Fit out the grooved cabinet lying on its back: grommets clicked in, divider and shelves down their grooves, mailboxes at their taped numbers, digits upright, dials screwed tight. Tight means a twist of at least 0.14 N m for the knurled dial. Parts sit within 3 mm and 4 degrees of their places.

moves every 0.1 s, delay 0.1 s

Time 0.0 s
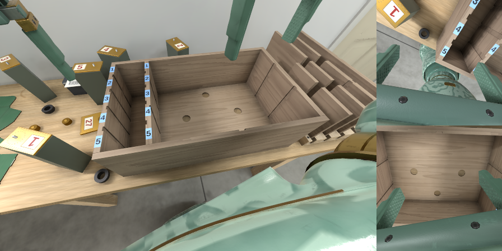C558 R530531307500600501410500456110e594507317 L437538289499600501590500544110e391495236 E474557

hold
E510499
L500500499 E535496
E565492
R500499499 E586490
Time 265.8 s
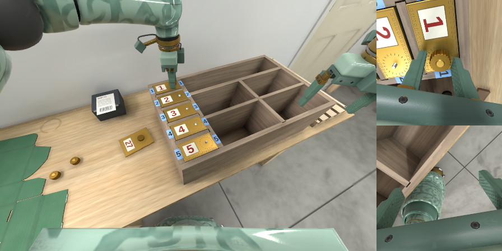C555 R594570314500600500598500480110e634536257 L484583356500600500485500599037e440512302 E500554

hold
L500500499500500500500
hold
L500500499500500500463
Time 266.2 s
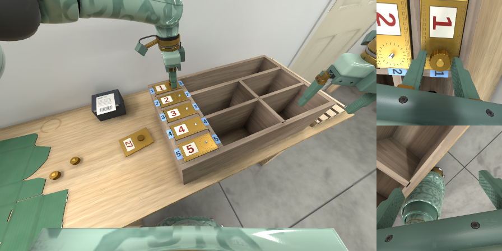C555 R594570314500600500598500480110e634536257 L484582356499600500475500597037e441510301 E500554

hold
hold
hold
L500499499500508500500
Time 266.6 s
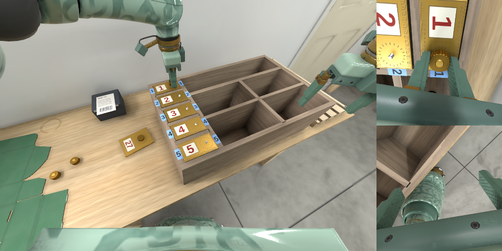C555 R594570314500600500598500480110e634536257 L484583356500600500475500597027e441511301 E500554

L500499499500529500500e491511503
L500499499500546500500
L500499499500552499500
L500499499500554499500
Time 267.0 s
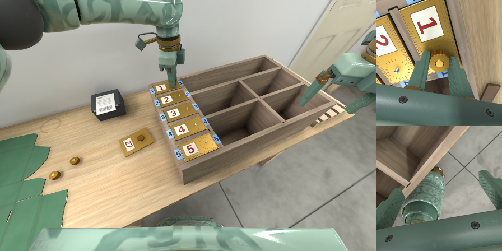C555 R594570314500600500598500480110e634536257 L484582356500600500532500595027e438515303 E500554

L499499500500553500500
L499499500500554500500
L500499499500554500500e495510501
L500499499500554499500
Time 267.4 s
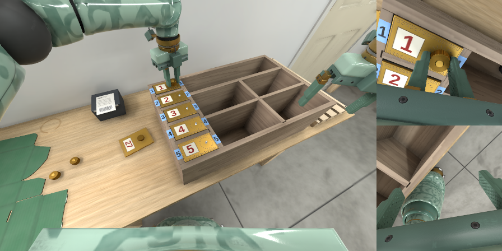C555 R594570314500600500598500480110e634536257 L484582356499600500586501551027e435520304 E500554

L500499499500553499500
L500499499500553499500
L501499499500553499500
L501499499500553499500
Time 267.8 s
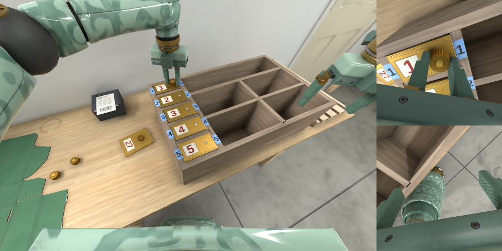C555 R594570314500600500598500480110e634536257 L484583356499600500597501474027e434525305 E500554

L501499499500553499500
L501500499500554499500
L501500499500554499500
L501500499500554499500e500509501
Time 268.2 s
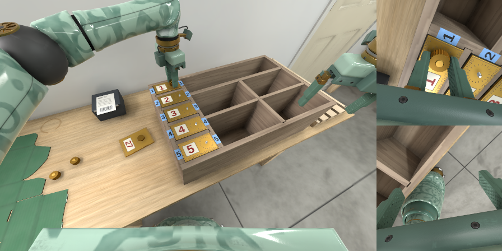C555 R594570314500600500598500480110e634536257 L484583356499600500549501413027e433531306 E500554

L501500499500553499500
L501500498500554499500
L501500498499553499500
L501500498499554500500
